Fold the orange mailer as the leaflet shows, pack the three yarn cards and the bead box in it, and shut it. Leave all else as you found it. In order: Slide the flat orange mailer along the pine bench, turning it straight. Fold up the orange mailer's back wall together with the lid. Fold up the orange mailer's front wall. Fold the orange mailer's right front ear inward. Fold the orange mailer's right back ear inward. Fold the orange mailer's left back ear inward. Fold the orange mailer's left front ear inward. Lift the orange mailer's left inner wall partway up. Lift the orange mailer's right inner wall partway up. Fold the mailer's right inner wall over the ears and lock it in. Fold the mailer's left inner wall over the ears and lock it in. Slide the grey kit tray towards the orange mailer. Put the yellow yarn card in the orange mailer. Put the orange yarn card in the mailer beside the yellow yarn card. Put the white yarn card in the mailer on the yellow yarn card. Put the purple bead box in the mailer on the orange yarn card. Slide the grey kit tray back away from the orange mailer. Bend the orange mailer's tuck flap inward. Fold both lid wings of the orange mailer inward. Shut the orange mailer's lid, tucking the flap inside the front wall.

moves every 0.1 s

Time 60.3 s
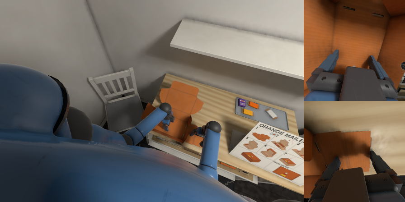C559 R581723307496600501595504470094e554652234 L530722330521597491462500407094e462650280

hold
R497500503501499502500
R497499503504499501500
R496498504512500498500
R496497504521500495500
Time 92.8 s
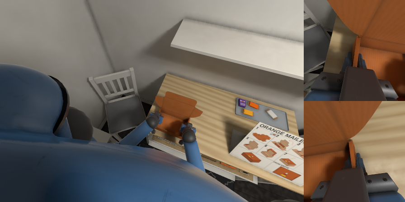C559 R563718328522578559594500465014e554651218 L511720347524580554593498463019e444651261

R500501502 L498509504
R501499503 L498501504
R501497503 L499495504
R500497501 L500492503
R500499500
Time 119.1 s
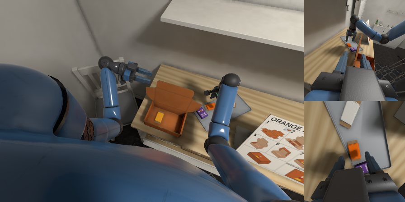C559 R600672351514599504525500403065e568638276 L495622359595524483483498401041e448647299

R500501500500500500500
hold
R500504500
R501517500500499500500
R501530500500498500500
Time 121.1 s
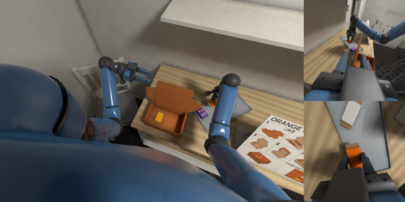C559 R600673351514599504527500404043e568638276 L495622359595524483483498401041e448647299

R500501500
R498501497500499500500
R490499485500492500500
R481496472501484500500
R474495460504477498500
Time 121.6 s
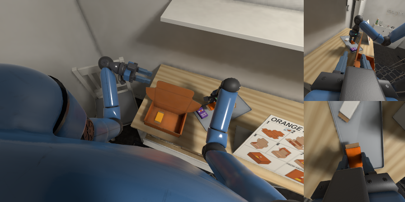C559 R595671342513599508543501410043e565642269 L495622358595524483483498401041e448646298

R470494453506473496500
R468494450506471496500
R467493450505471496500
R467494451503471496500
R466494453502472497500
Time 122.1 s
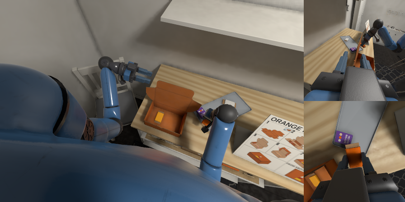C559 R579667318512596523581504441043e554651237 L495622359595524483483498401041e448647299

R458496466501477498500
R450498484501483500500
R446501504500490502500
R445504519500496503500
R445504526500499503500
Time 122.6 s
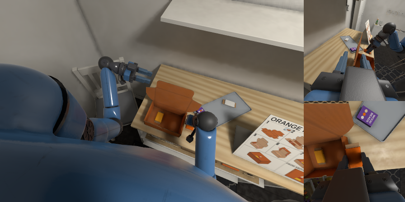C559 R550666313505596528594505465043e553652227 L495622359595524483483498401041e448647299

R445505526499500503500
R448513524496500503500
R455523521493500501500
R473534513491501499500
R490541505490501499500
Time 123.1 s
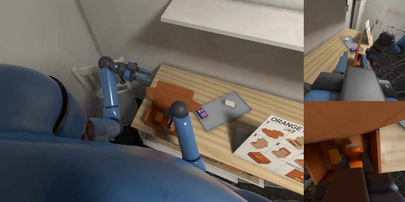C559 R529678323505598517593501464043e549651242 L495622359595524483483498401041e448647299

R499537501493501500500
R500526501498500500514
R500514500
hold
hold
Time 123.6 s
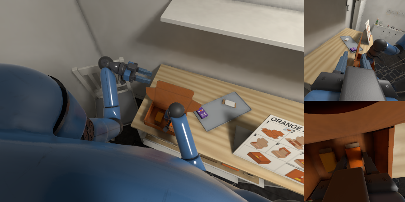C559 R529687323505599513593500464057e549651242 L495622359595524483483498401041e448647299

hold
hold
hold
hold
R500481500502500501500
R501461499504500501508
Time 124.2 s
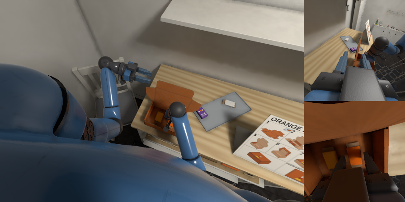C559 R529681323504599515593501464057e549651242 L495622359595524483483498401041e448647299

R509453496509500502500
R519456491514499502500
R536472484510499500500
R551491478503500498500
R557500476500502497500
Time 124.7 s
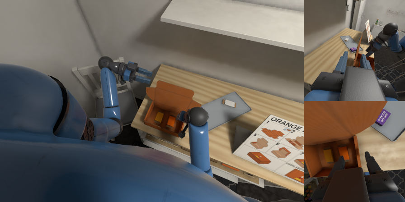C559 R546665316503596529594507465065e552652233 L495622359595524483483498401041e448647299

R558502480499504497500
R558504495499512498500
R557506512498521500500
R555507525498528501500
R554508532498531502500
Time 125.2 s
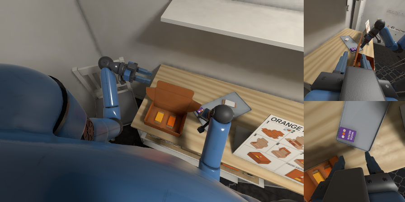C559 R577667320512596524577506436065e554651236 L495622359595524483483498401041e448647299

R553508534497532503500
R553507534496533503500
R553507534495533503500
R553507534495533504500
R552507534496533503500
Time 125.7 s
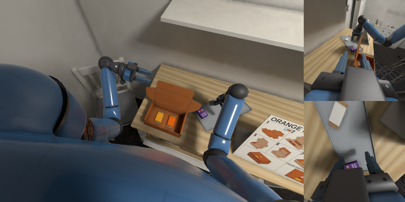C559 R605671338514599506525503403065e566644263 L495622359595524483483498401041e448647299

R552506534497533502500
R552506534498533501500
R550506533499532500500
R543506528500527499500
R534505522501521499500
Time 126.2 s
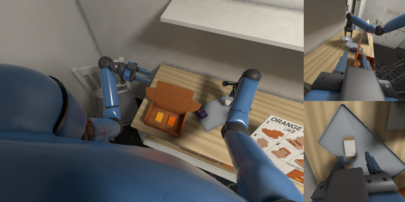C559 R630674355513599495470499405065e583625287 L495622359595524483483498401041e448647298

R521503513501513499500
R510501506501506499500
hold
R501501500500501500500
hold
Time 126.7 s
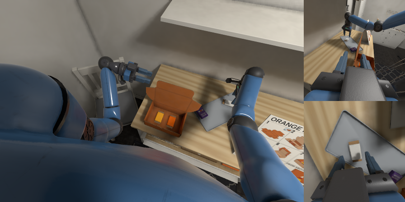C559 R634674358513599494462500408065e587618292 L495622359595524483483498401041e448647299

hold
R500516498
R499531496500499500500
R499534496
R500527498501499500475
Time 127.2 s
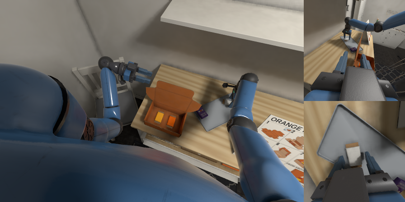C559 R634685357513599494462500407065e587619291 L495622359595524483483498401041e448647299

R500516500
hold
hold
hold
hold
R500499500
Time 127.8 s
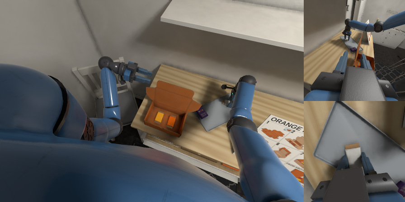C559 R634688357513599495463500407043e587619291 L495622359595524483483498401041e448647299

R500489500
R500477500
R500470500
R500471499
R500482499
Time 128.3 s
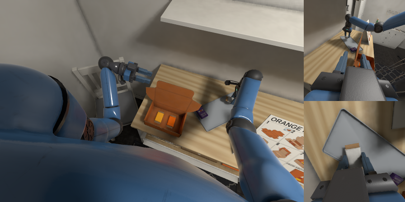C559 R634677357513599496463501407043e587620290 L495622359595524483483498401041e448647299

R500495500
hold
hold
R486499491500491500500
R470497481500481500500
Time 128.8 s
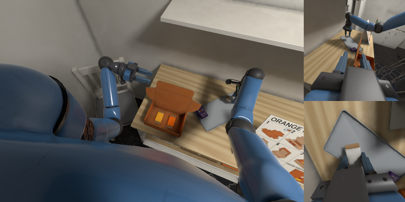C559 R631674355513599496468500405043e585623288 L495622359595524483483498401041e448646298

R458497473500475499500
R452495469500471499500
R450495467501468499500
R449496467502467498500
R448496467503467497500
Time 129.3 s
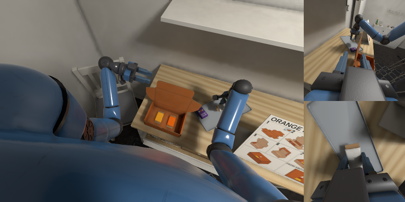C559 R607671339516599506522503402043e568642267 L495622359595524483483498401041e448646299

R448496467505468496500
R448496466505468496500
R448495466503467497500
R448495467502467497500
R448496468501468497500
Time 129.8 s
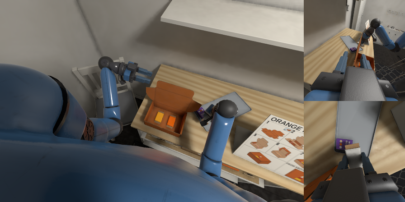C559 R579667321513596523574506433043e555651239 L495622359595524483483498402041e448647299

R447496472501471498500
R445497480501475499500
R443500497501483501500
R442502513500492503500
R442503522499497503500
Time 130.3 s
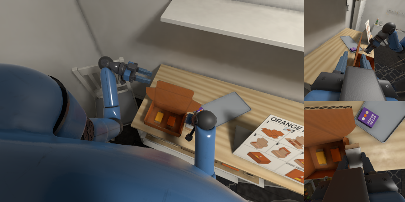C559 R549666315505596529594506465043e553652230 L495622359595524483483498401041e448647299

R442503524499499503500
R442503524499499504500
R443503523499500503500
R444507523497500501500
R448514521494500500500
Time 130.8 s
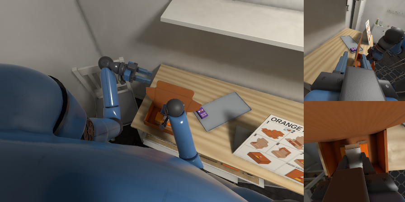C559 R518668327502597526594507466043e545650247 L495622359595524483483498401041e448647299

R466527514491501499500
R485538507490501497500
R495535502493500498500
R499525500498500500514
R500513499
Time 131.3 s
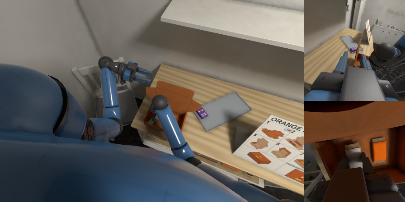C559 R509683330505599513593500464043e540647254 L495622359595524483483498401041e448647298

R500505499
hold
hold
hold
hold
hold
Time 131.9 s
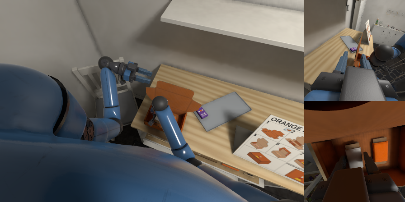C559 R509684330505599513593500464057e541648254 L495622359595524483483498401041e448647299

hold
R500483500501500500500
R501465499503500501514
R510458496508499503500
R523462490513498505500
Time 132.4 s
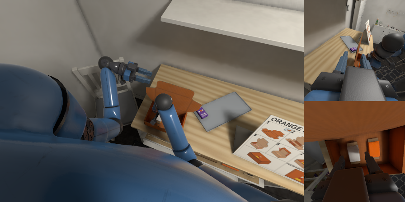C559 R511671330503598519594504465063e541648253 L495622359596524483483498401041e448646298

R538477483510499503500
R549493478505500500500
R554500477502501498500
R554502477500501497500
R553502477499501497500
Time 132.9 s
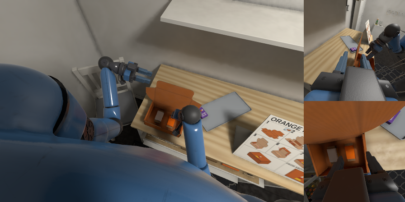C559 R536665319501596529594509466071e551651236 L495622359595524483483498401041e448647299

R553502476499501497500
R554502476499501496500
R554502478499499496500
R552504489498493496500
R547507504497486495500
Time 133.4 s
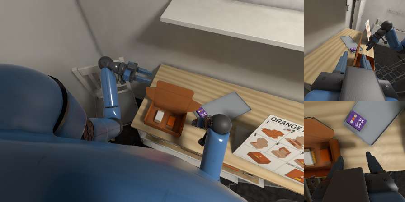C559 R567666310505596528596503472071e552651225 L495622359595524483483498401041e448647299

R535510524496477495500
R523511541495469496500
R517511548495466496500
R516511547495467497500
R513510539495471499500
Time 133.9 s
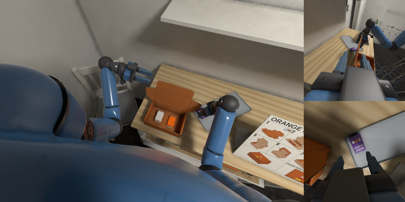C559 R579671331497598520596497529071e558650248 L495622359595524483483498401041e448647298

R511507530496478500500
R506504518498487500500
R503502508499494499500
R501502502500497499500
R500501501
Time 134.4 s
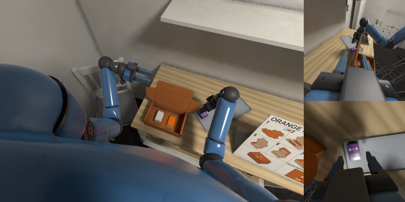C559 R581673338495599515588498547071e562646259 L495622359595524483483498401041e448647299

hold
hold
R499517500499501501500
R498532501497501501500
R498533500
R499527500499500500474
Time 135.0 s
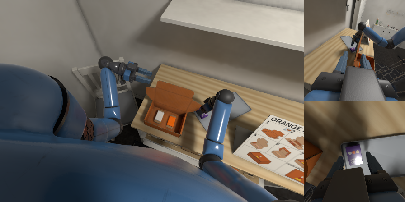C559 R581683338494599513589500546071e561647258 L495622359595524483483498401041e448647299

R500516500
hold
R500501500
hold
hold
